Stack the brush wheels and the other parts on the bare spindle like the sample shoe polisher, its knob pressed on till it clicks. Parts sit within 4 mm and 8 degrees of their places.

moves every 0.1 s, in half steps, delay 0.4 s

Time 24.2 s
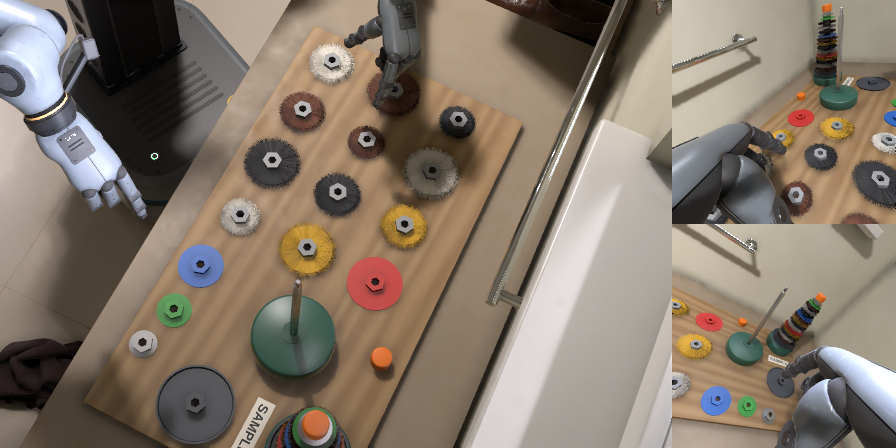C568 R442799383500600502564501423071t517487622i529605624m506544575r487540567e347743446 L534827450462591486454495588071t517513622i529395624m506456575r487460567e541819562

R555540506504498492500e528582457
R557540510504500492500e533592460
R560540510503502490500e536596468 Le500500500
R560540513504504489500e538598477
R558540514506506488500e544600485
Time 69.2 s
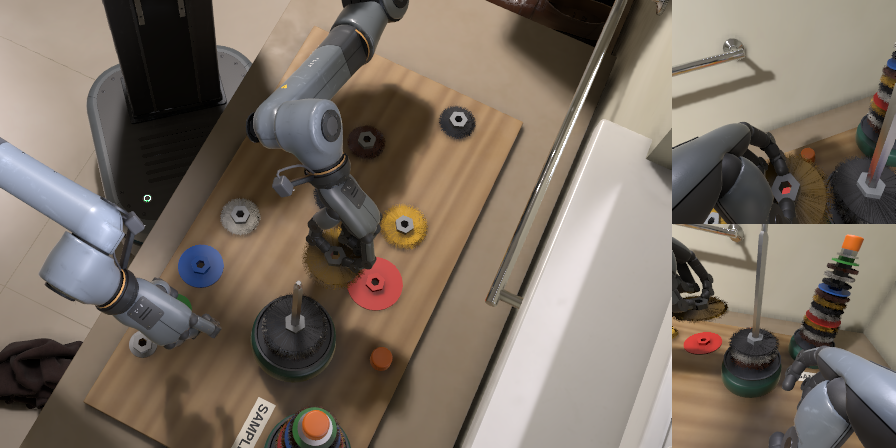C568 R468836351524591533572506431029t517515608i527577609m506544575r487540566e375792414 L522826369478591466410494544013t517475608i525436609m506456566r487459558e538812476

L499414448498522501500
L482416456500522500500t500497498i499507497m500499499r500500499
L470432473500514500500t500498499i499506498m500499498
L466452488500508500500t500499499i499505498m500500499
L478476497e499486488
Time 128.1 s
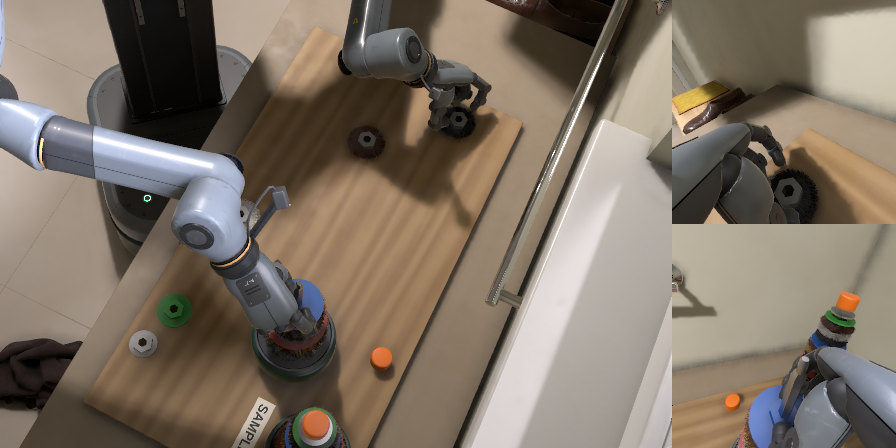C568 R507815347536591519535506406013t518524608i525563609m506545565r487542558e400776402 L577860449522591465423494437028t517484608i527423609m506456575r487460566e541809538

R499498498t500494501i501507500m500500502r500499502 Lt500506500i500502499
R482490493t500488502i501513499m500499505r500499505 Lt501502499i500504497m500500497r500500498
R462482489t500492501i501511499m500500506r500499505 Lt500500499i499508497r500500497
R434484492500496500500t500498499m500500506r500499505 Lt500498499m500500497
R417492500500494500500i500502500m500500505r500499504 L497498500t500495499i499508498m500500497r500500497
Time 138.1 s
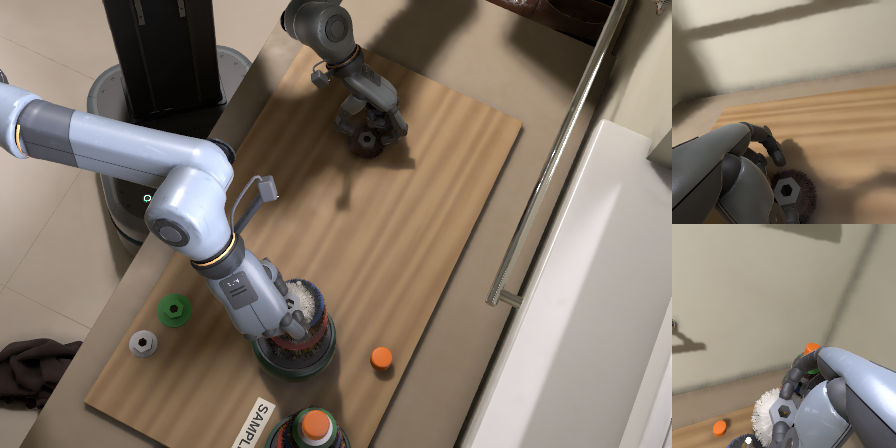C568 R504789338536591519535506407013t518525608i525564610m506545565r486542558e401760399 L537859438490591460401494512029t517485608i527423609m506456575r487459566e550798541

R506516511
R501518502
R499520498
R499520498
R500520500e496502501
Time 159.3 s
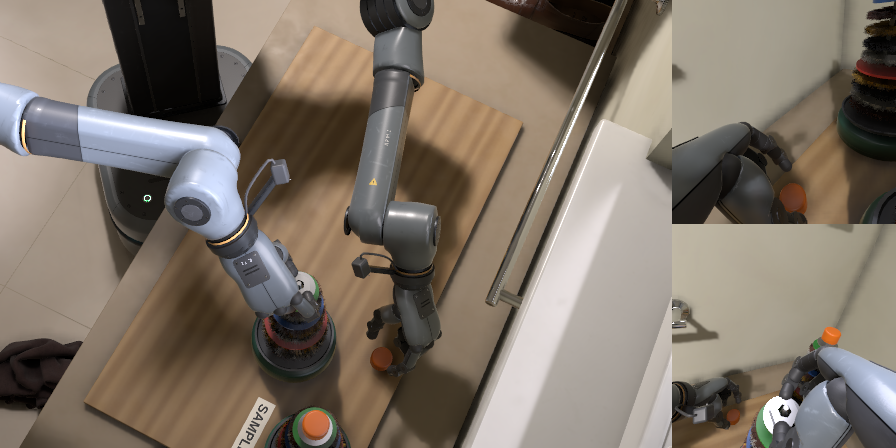C568 R507798347536591519535505406012t517525608i525564610m506545563r486543556e398762399 L542853342464591481442494581029t517485624i526422625m506456575r487460567e543798461

hold
R500498503
hold
hold
R500502503i500496498 L503512500
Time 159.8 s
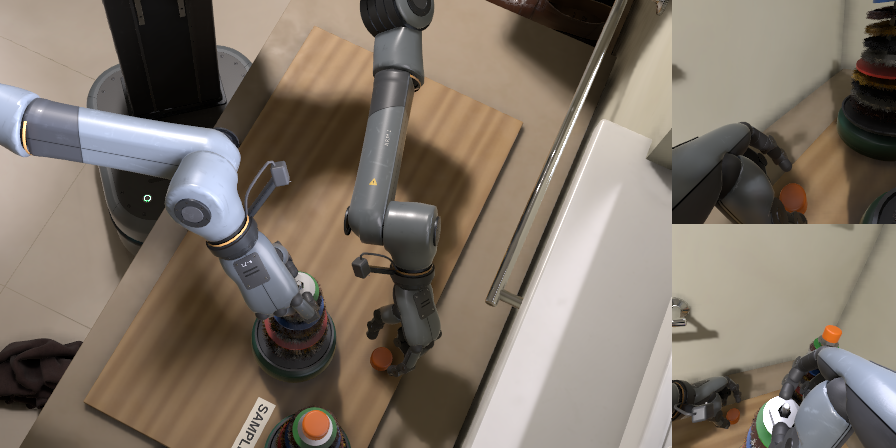C568 R507798347536591519534505406013t518524608i525563609m506545565r487542558e398762399 L542853342464591481442494581029t517485624i526422625m506456575r487460567e543798461

R500504503t500501500i500499500 L506526501
Rt500499500i500501500 L503528500
Rt500498500i500501500 L500526500
Rt500497500i500502500 L498518501499500498500
R496498498t500497500i500502500 L500512503
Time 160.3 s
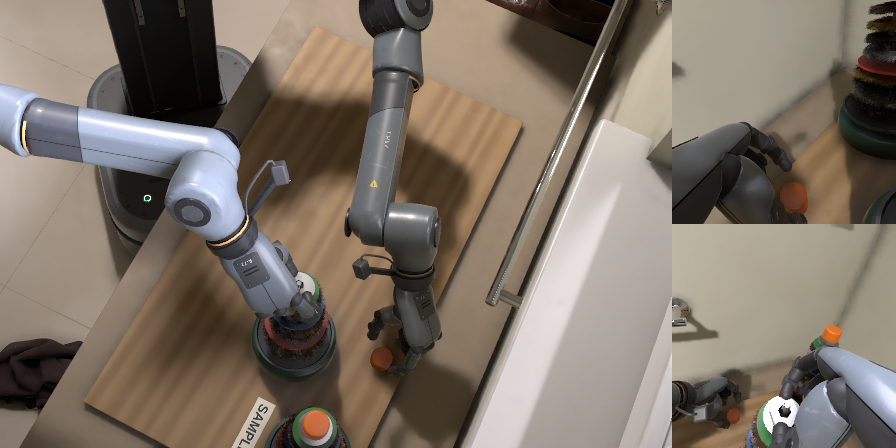C568 R507798347537591519534505406014t518524608i525564609m506545565r487542558e398763399 L543855342464591481442494581029t517485624i526422625m506456575r487460567e543798461

R480490490t500494500i501507499m500500502r500500501 L501506502
R457482482t500491502i501512499m500499505r500499505e470488497
R430482473t500494501m500499507r500499505e446484501
R409486466t500498500i501506500m500499507r500499506 L497498500
R401492464r500499504
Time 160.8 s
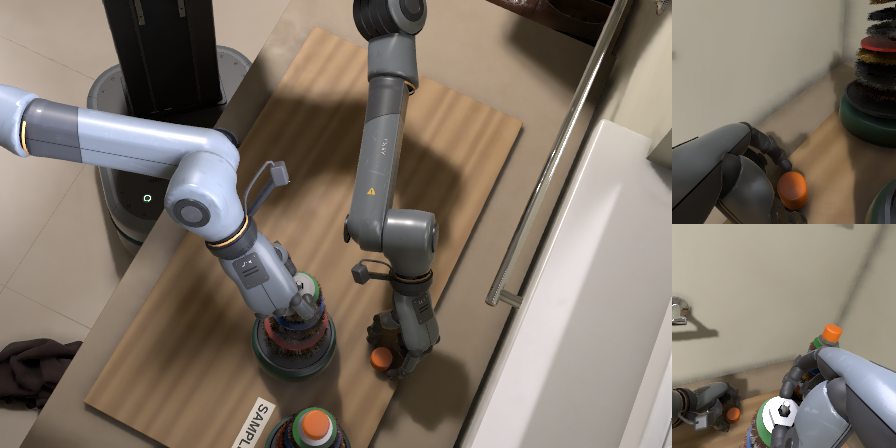C568 R506798347536591519535505406018t517521608i526567610m506545565r487542558e398763399 L543861342464591481442494581029t517485624i526422625m506456575r487460567e541799460

R403496468t500501499m500500503r500500503
R421498474r500500502
R443496480
R470498490
R492500496501500502500 L503500500
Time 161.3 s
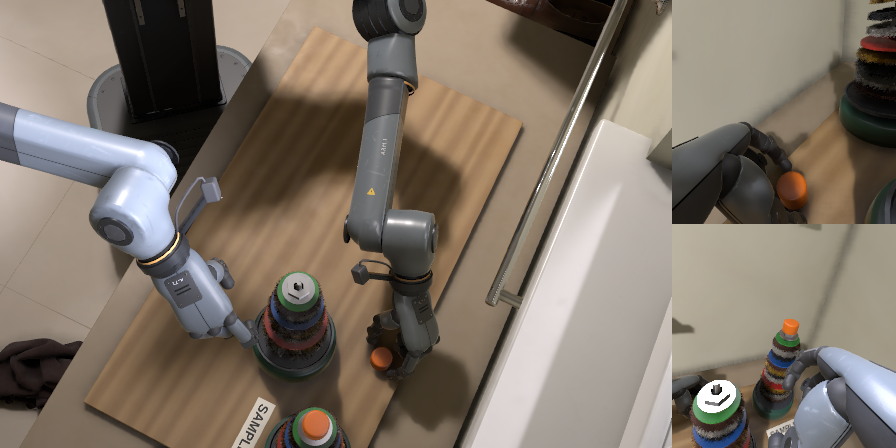C568 R484795339537591518534505406029t518515609i527578609m506544574r487540565e383760400 L543860342464591481442495581029t517485624i526422625m506456575r487460567e541800460

hold
hold
hold
R498498501 L497500500
Lt500494500i499506500
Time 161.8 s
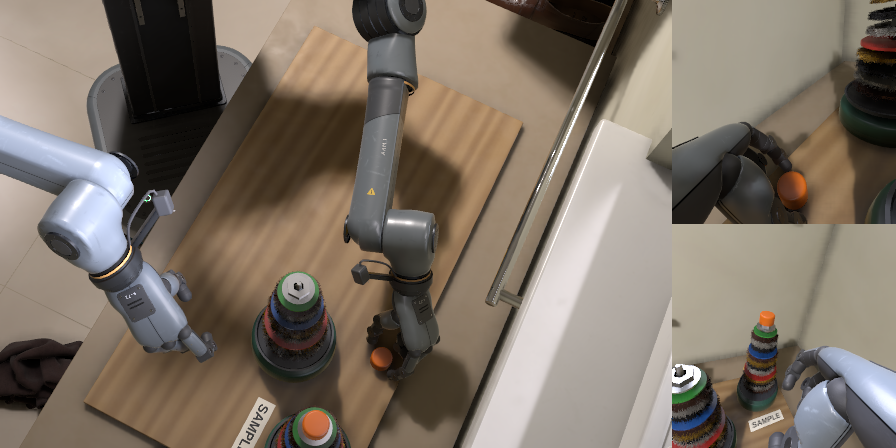C568 R474794335536591519534506406029t517515608i527578609m506544575r487540567e375760403 L543860342464591481442494581029t517485624i526422625m506456575r487460567e541800460

L497500500t500489500i499511500
R500500500 Lt500488500i499512500
Lt500489500i499513500
Lt501495499i500507498r500500499
Lt503479493i498523491m500500497r500500497
Lt505463484i497536481
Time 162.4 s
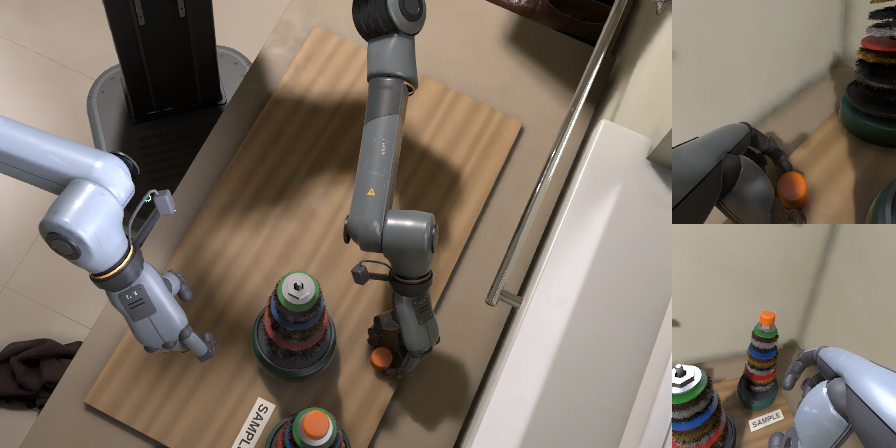C568 R474794335536591519534506406029t517515608i527578609m506544575r487540567e375760403 L543861342464591481442495581022t517481624i526427625m506456575r487460567e541800460

Lt506458480i497538478m500500497r500500497
L498486501t508457481i497540478m500500497r500500497
L498462501t511460482m500500497r500500497
L494434505500502500500t514461482i497540477m500500497r500500497e530484513
L486412508m500500497r500500497
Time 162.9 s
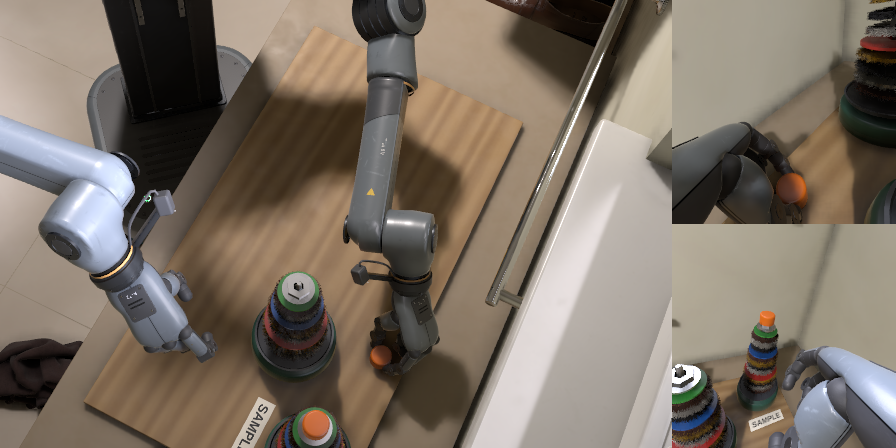C568 R474794335536591519534506406029t517515608i527578609m506544575r487540567e375760403 L543861342464591481442495581013t514475623i525435625m506456573r487460565e541800460

L478402511
L475400514500502500500t515461482m500500497r500499497
L472400513501504502500
L472400513501504502500t515460482m500500497
L472400513r500499499e520472497
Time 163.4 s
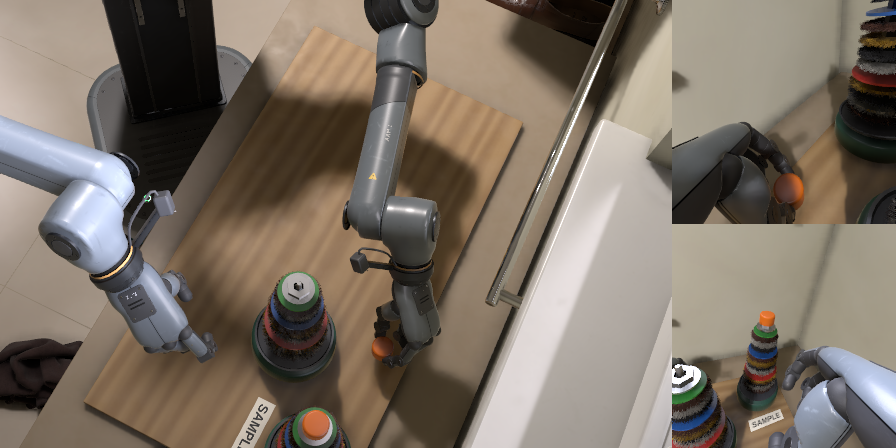C568 R474794335536591519534506406029t517515608i527578609m506544575r487540567e375760403 L541847343464591481442495581010t510472622i525434624m506456569r487460560e546797463

L470400513500504500500e518468491
L468400514t514460481m500499498r500499499e512470486
L465402514e507470482
L458406511501502502500
L452410509501504502500
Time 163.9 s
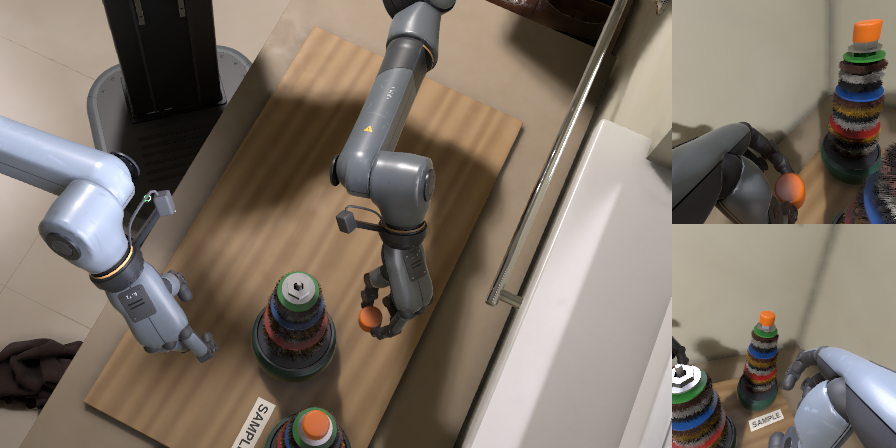C568 R474794335536591519534506406029t517515608i527578609m506544575r487540567e375760403 L534820346464591481444495582011t512473622i525434624m506456565r487459557e552792464

L449424506
L451444502
L464468499
L484488499
hold
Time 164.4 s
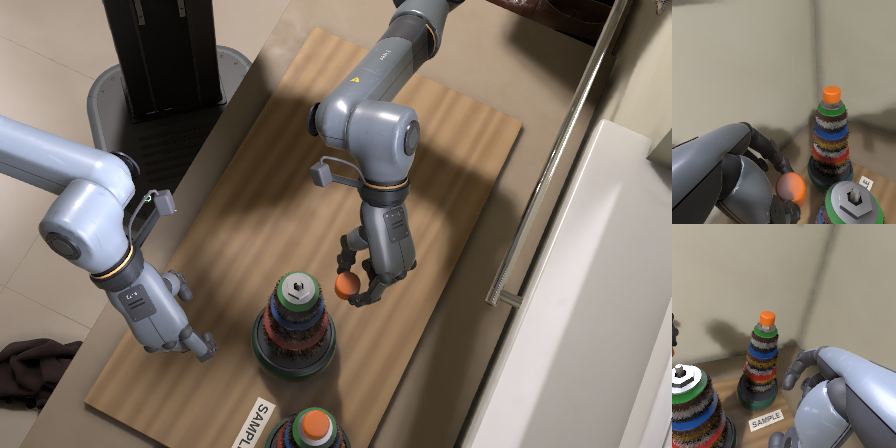C568 R474794335536591519534506406029t517515608i527578609m506544575r487540567e375760403 L523794350463591482446494584013t515473623i525434625m506455563r486458557e553784459

hold
hold
L482502496
L465506494
L465510494
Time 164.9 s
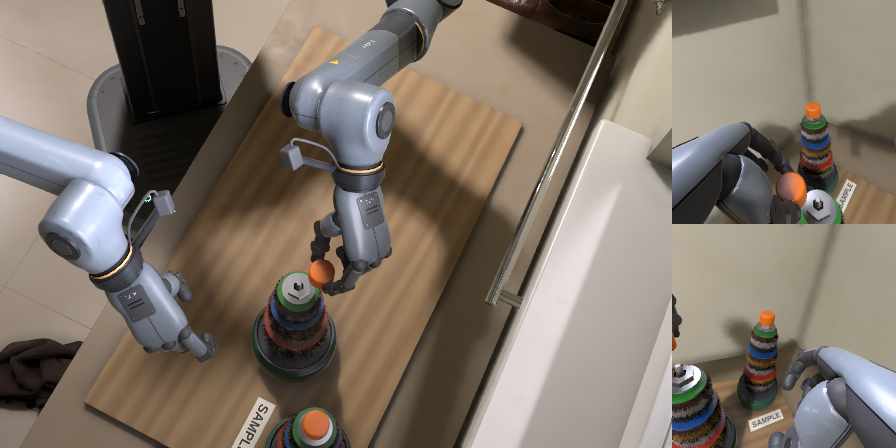C568 R474794335536591519534506406029t517515608i527578609m506544575r487540567e375760403 L516786350463591482446494584013t515473623i525434625m506455563r486458557e551781455

L475512496
L487508500
L496504501
hold
hold
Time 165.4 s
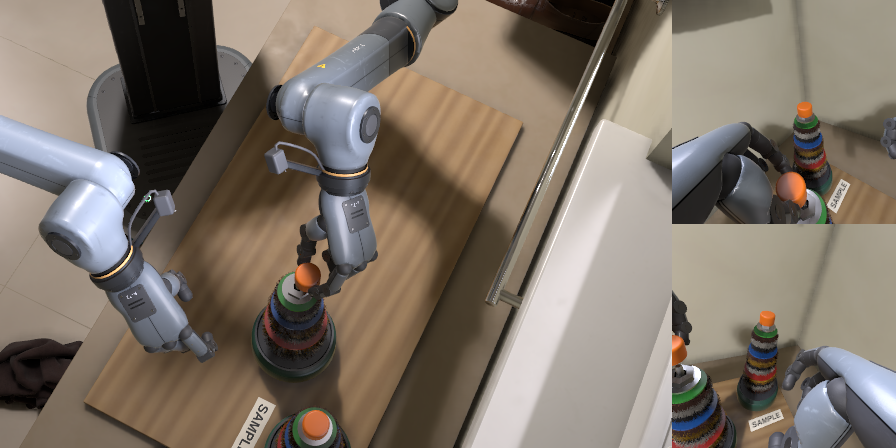C568 R474794335536591519534506406029t517515608i527578609m506544575r487540567e375760403 L510787349463591482446494584013t515473623i525434625m506455563r486458557e549781453

hold
L500502500t512459480i497541476
L500506500
L500508500
L500508500
L500510500
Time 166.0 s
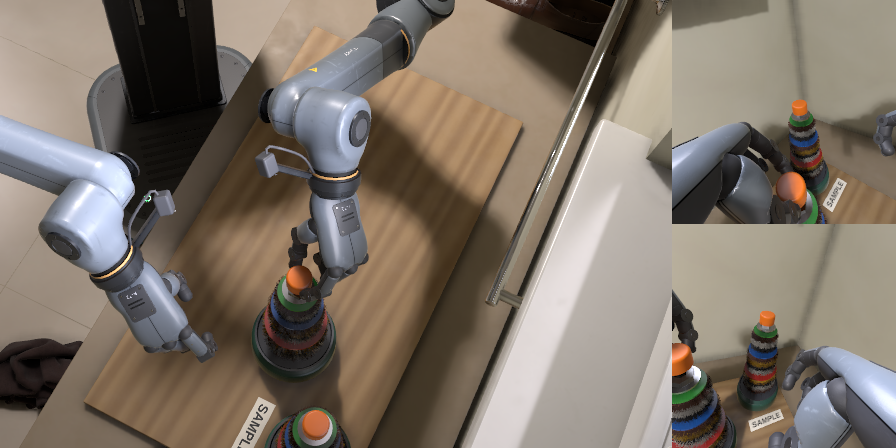C568 R474794335536591519534506406029t517515608i527578609m506544575r487540567e375760403 L508788348463591482446494584013t515473623i525434625m506455563r486458557e548782453

L500512500
L499512498
L499510498
L499508498
hold
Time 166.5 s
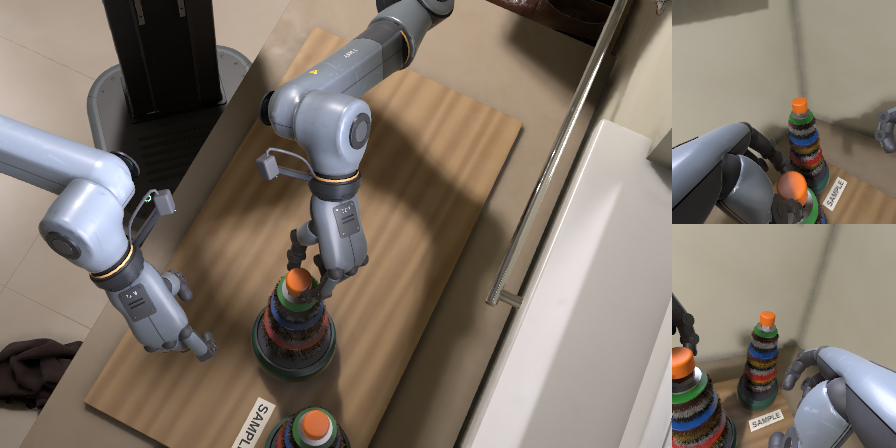C568 R474794335536591519534506406029t517515608i527578609m506544575r487540567e375760403 L509790348463591482446494584013t518474623i525434625m506455563r486458557e548783453

L499504498502500499500
hold
hold
L499506498
L499510498t508459481
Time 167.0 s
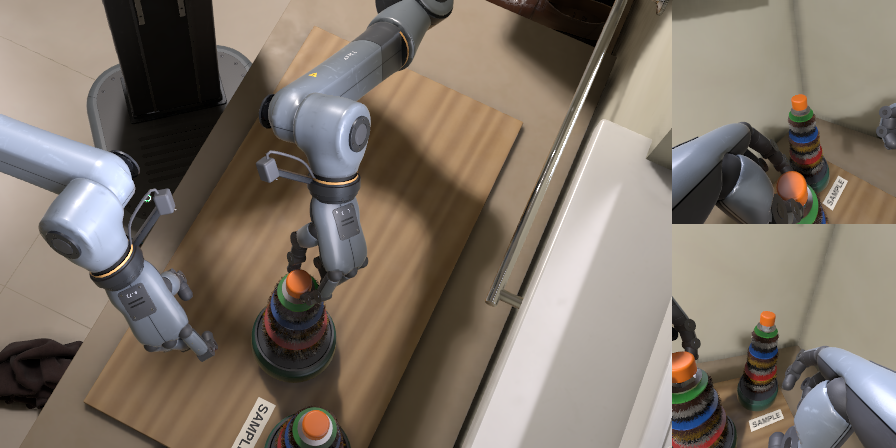C568 R474794335536591519534506406029t517515608i527578609m506544575r487540567e375760403 L509792348463591482446494584013t518474623i525434624m506455563r486458557e548784454

L499514498
L499518498
L499522498
L499524498
L499528498
L499532498
L499534498t504459481i496541478
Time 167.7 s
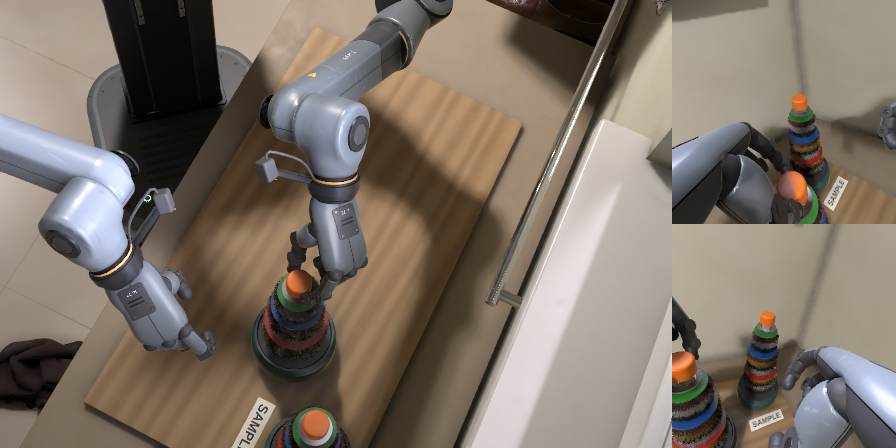C568 R474794335536591519534506406029t517515608i527578609m506544575r487540567e375760403 L509792348463591482446495584013t518474623i525434624m506455563r486458557e548784454

L498538497
L499542496
L502504496503500500500
hold
hold
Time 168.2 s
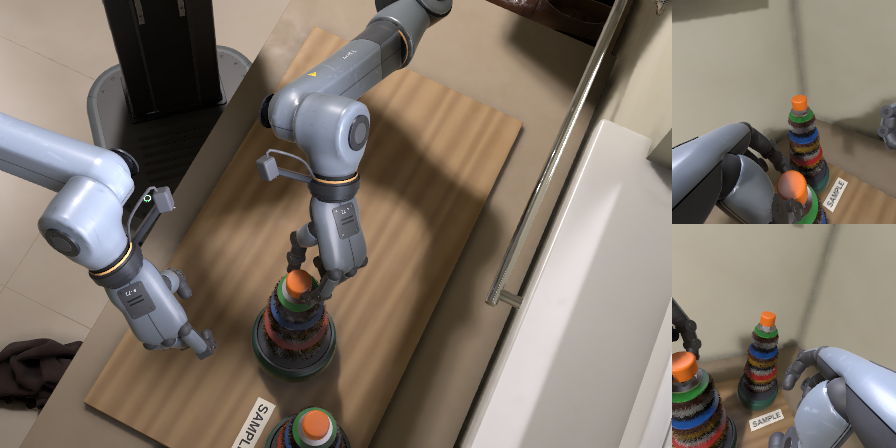C568 R474794336536591519534505406029t517515608i527578609m506544575r487540567e375760403 L509792349463591481446496584013t518474623i525434624m506455563r486458557e548785454

hold
hold
hold
L500500500503500498500
L500496500
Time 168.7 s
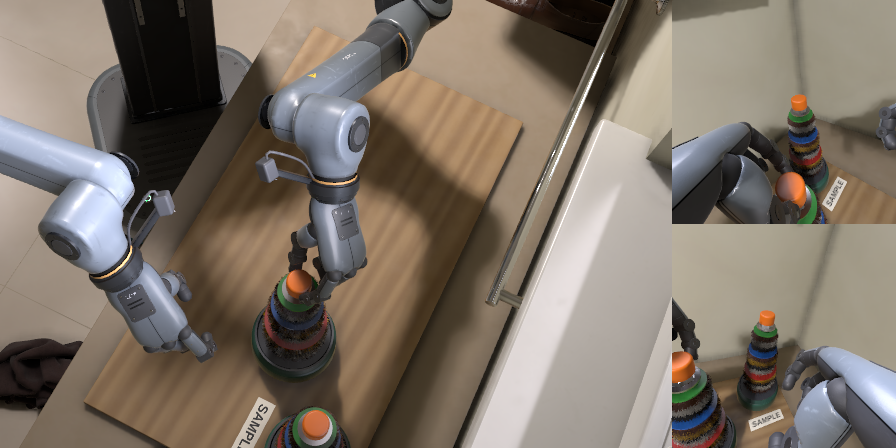C568 R474794335536591519534506406029t517515608i527578609m506544575r487540567e375760403 L508792348462591481446495584012t514473623i525434625m506455563r486458557e548785454

hold
L501496502
hold
hold
L501498502t506478493i498523491
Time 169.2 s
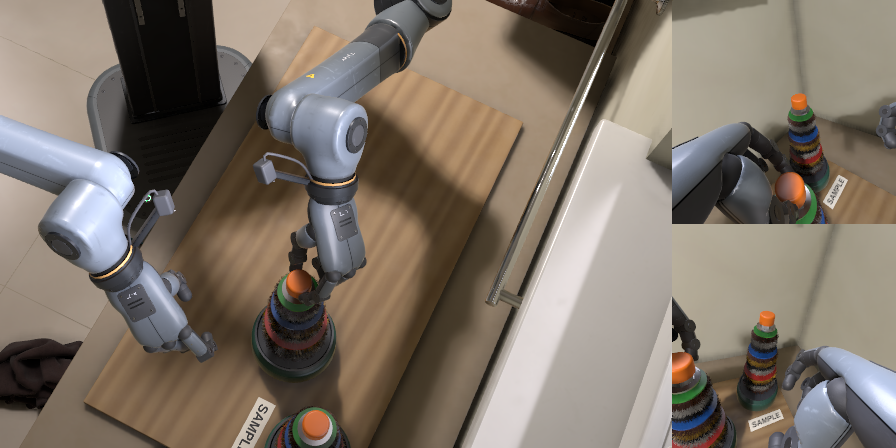C568 R474794335536591519534506406029t517515608i527578609m506544575r487540567e375760403 L508792348463592483446494584012t513473622i525434625m506455563r486458557e547784453

L503500500t501500500i500501500
L501502502t500501500i500499500
Lt500501500i500498500
L501502502t500501500i500499500
L504498502t500502500i500498500
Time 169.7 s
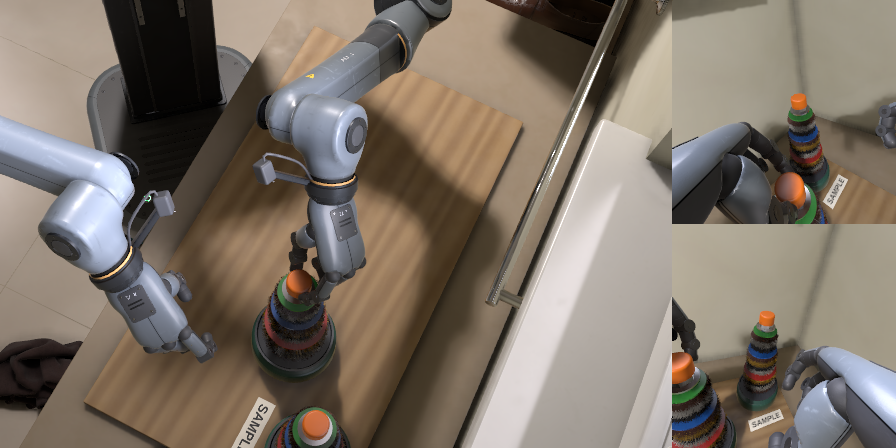C568 R474794335536591519534506406029t517515608i527578609m506544575r487540567e375760403 L508792348463592483446494584012t512473622i525434625m506455563r486458557e547784453

L515484506t502509500i501492500m500501504r500501504
L530466513t503511500i501489499m500502507r500502506
L544442519t504508501i501493500m500501508r500502508
L554426525i500498500m500500507
L554418525m500499505r500500504
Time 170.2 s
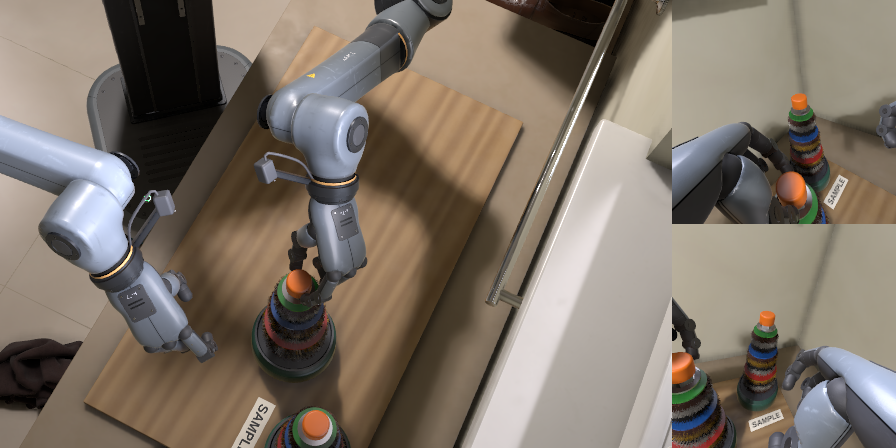C568 R474794335536591519534506406029t517515608i527578609m506544575r487540567e375760403 L509792349464592483446494584017t512476623i526430625m506455563r486458557e548784454

L552420523
L542434519500502500500m500500502
L531454514r500500501e515476506
L518476507e511482504
L507492502
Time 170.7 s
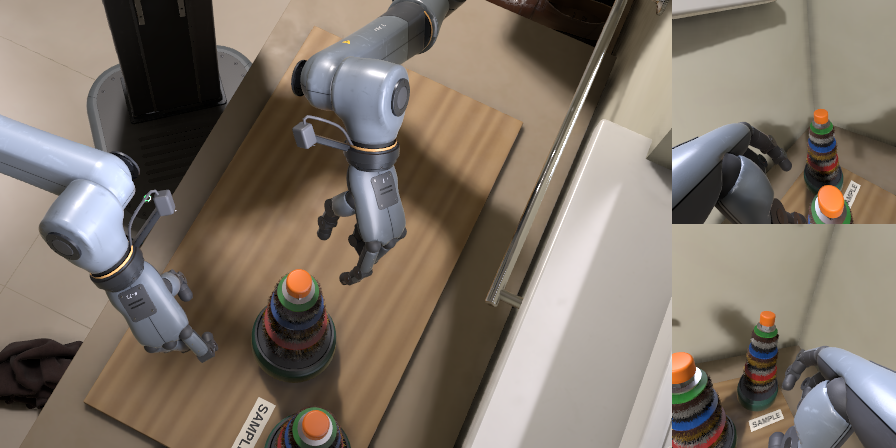C568 R474794335536591519534506406029t517515608i527578609m506544575r487540567e375760403 L521776354464591482446494584030t516486624i526422625m506456573r487460565e553778456

hold
hold
hold
hold
L499500498
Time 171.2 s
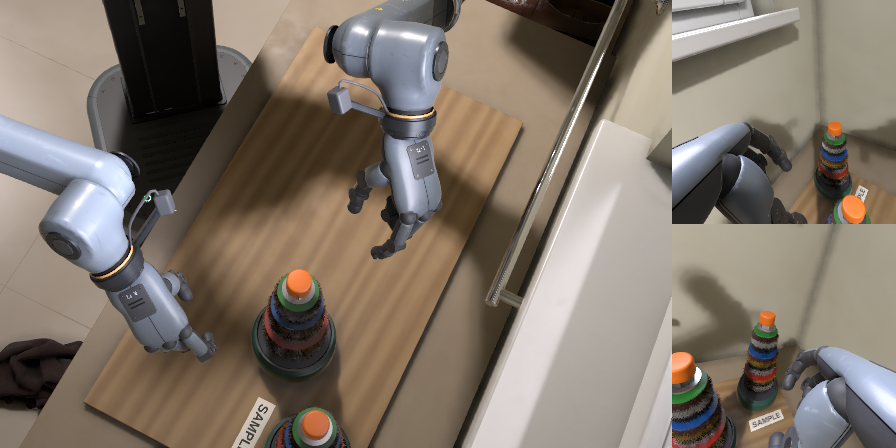C568 R474794335536591519534506406029t517515608i527578609m506544575r487540567e375760403 L528765357463591483446494584030t517485624i526422625m506456575r487460567e557772457

hold
hold
hold
hold
hold
hold
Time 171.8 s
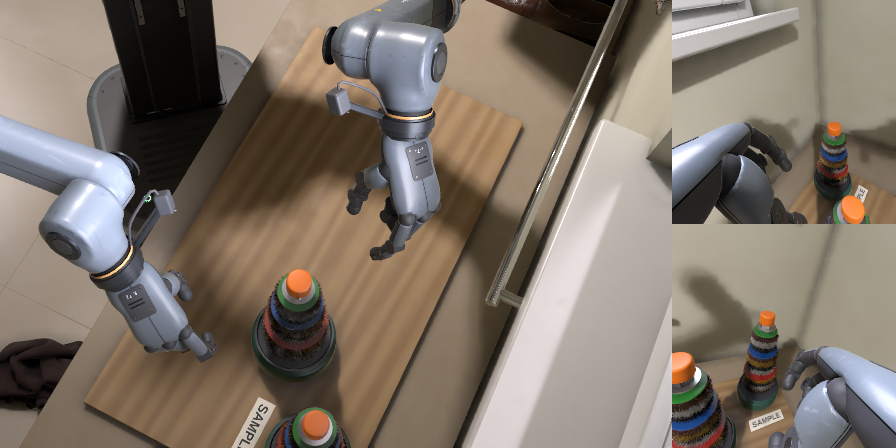C568 R474794335536591519534506406029t517515608i527578609m506544575r487540567e375760403 L528765356463591483446494584030t517485624i526422625m506456575r487460567e556772456

hold
hold
hold
hold
hold
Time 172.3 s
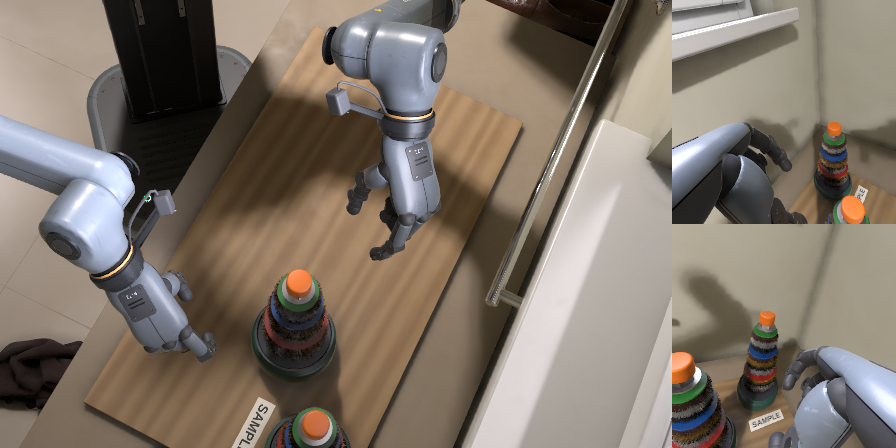C568 R474794335536591519534506406029t517515608i527578609m506544575r487540567e375760403 L528765356463591483446494584030t517485624i526422625m506456575r487460567e556772456

hold
hold
hold
hold
hold
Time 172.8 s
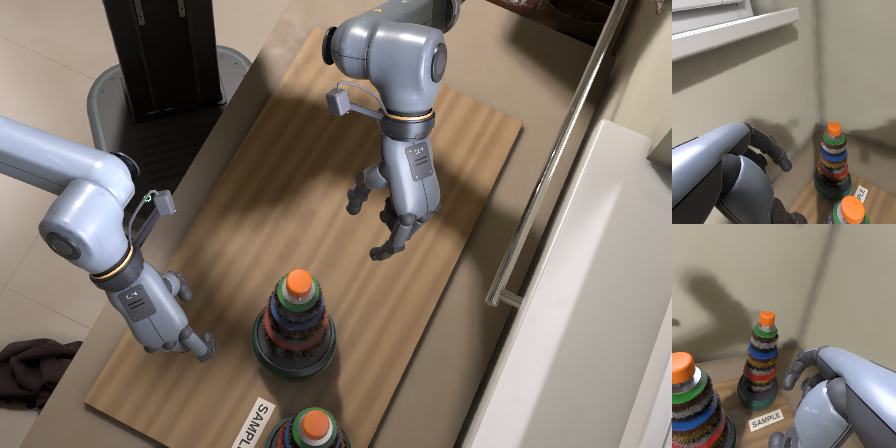C568 R474794335536591519534506406029t517515608i527578609m506544575r487540567e375760403 L528765356463591483446494584030t517485624i526422625m506456575r487460567e556772456

done
